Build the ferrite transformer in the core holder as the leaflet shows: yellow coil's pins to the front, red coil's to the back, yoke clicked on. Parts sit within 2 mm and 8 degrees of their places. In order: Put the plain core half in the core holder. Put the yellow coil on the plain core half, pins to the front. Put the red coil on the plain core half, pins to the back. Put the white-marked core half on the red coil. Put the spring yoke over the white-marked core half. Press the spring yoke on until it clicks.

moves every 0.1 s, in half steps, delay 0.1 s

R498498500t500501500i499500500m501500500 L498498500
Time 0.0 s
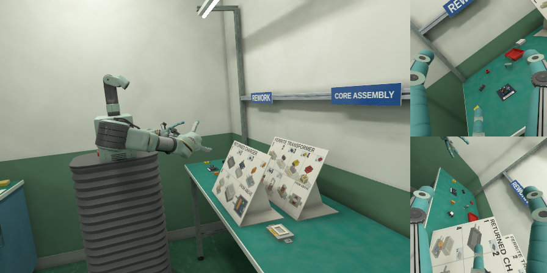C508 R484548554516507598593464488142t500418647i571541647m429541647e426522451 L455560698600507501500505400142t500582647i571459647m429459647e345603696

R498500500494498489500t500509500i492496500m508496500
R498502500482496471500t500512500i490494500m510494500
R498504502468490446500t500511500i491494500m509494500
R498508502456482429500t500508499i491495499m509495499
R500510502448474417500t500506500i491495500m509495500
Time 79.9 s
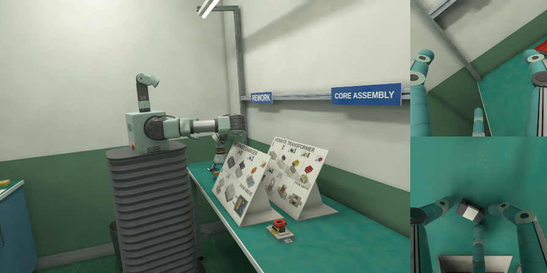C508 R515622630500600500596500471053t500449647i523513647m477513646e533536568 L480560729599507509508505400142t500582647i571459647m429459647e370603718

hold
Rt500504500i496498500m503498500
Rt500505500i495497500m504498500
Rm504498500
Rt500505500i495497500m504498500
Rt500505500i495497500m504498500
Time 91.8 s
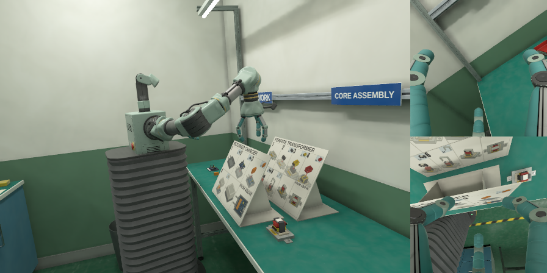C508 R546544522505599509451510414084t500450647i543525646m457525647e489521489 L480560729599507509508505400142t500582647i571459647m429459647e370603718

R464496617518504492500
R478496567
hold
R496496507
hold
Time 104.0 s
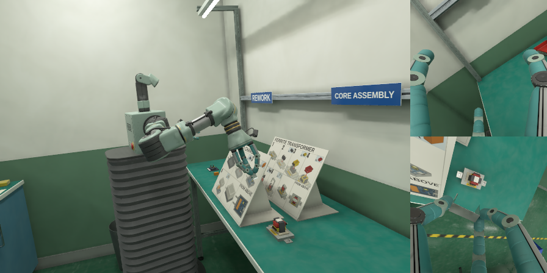C508 R537568475532592479505476403032t500447647i507506647m492505647e452538475 L480560729599507508508505400142t500582647i571459647m429459647e370602718

R584594438514482536500
R586600473521486540500
R579600496524488538500
R570596508523492534500
R551594510518494527500
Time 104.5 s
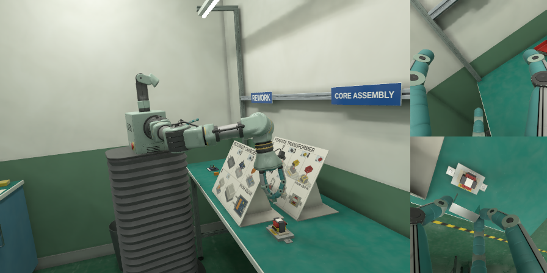C508 R552588465511599493520491402032t500447647i507506647m492505647e474533480 L481560729599507509508505400142t500582647i571459647m429459647e370603718

R531590507
R514568503504498507500
R504542501
hold
hold
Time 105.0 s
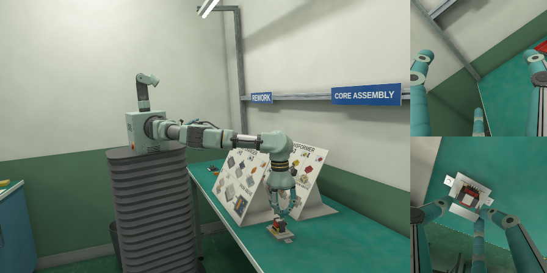C508 R558603467500600500523500403032t500447647i507506647m492505647e491535489 L480560729599507508508505400142t500582647i571459647m429459647e370602718

hold
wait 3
R495496503
hold
hold
hold
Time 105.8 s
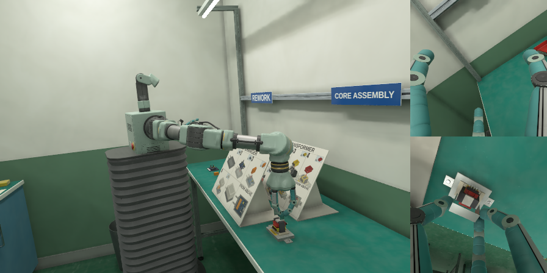C508 R558604467501600500523499403032t500447647i507506647m492505647e491535489 L480560729599507509508505400142t500582647i571459647m429459647e370603718

R498498501
R498502501500498500500
R498508501
R498510501
R498512501
R498510501
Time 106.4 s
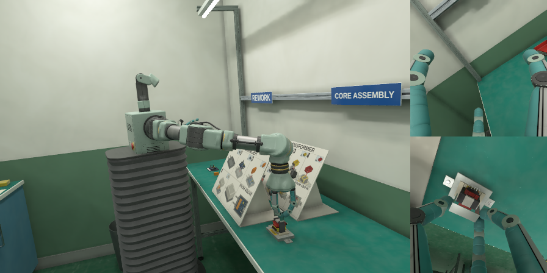C508 R558605467501600500524500403032t500447647i507506647m492505647e491535489 L480560729599507509508505400142t500582647i571459647m429459647e370603718

R498508501
R498502501
hold
hold
R498506501
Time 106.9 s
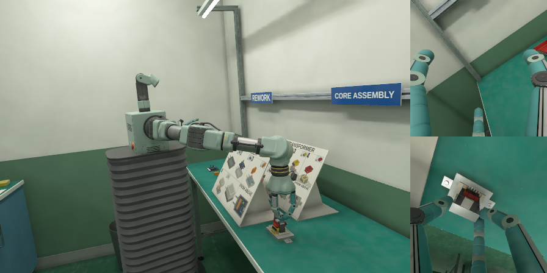C508 R558607467501600500524499403032t500447647i507506647m492505647e492536490 L480560729599507509508505400142t500582647i571459647m429459647e370603718

R498516501
R498526501
R498528501
R498526501
R498522500
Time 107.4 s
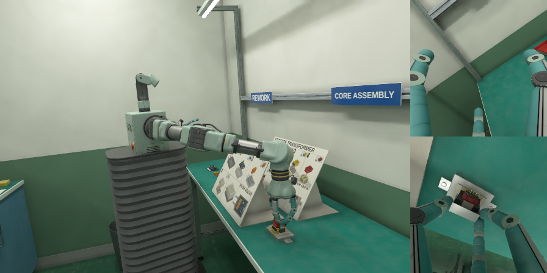C508 R558611467500600500524499403032t500447647i507506647m492505647e493537490 L480560729599507509508505400142t500582647i571459647m429459647e370603718

hold
hold
hold
R496498501
hold
hold
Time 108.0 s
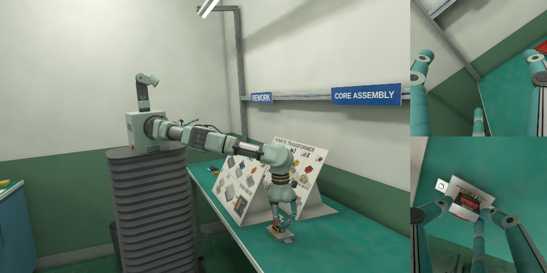C508 R558614467501600500524499403032t500447647i507506647m492505647e493538491 L480560729599507509508505400142t500582647i571459647m429459647e370603718

hold
R498496501
Rt500492500
hold
Rt500491499
Ri500499500
Rt500499500m501499500
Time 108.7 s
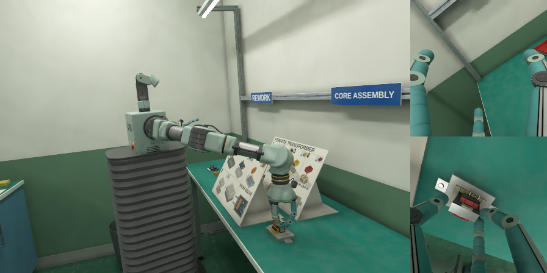C508 R558614467501600500524499403037t500439647i507505647m492505647e493538491 L480560729599507509508505400142t500582647i571459647m429459647e370603718

Rt500501501
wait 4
R499492498
R499484496
R499470496
R496458501t500501500
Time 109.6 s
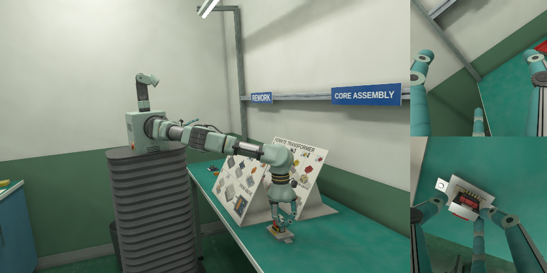C508 R558613467501600500524500403037t500439647i508505647m493505647e493538491 L480560729599507509508505400142t500582647i571459647m429459647e370603718

R492460519
R487472536
R488488544
R488500540
R491508529
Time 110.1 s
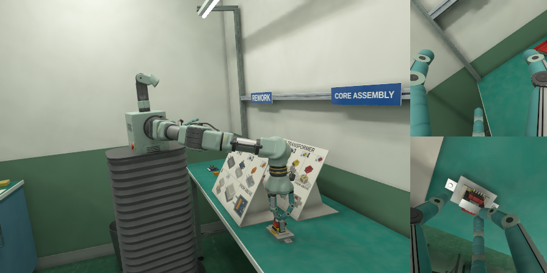C508 R557608470501600499524499403036t500440647i508505647m493504647e489535488 L480560729599507509508505400142t500582647i571459647m429459647e370603718

R494514515
R497518505
R498520501
R498522501t500500499
R498528501
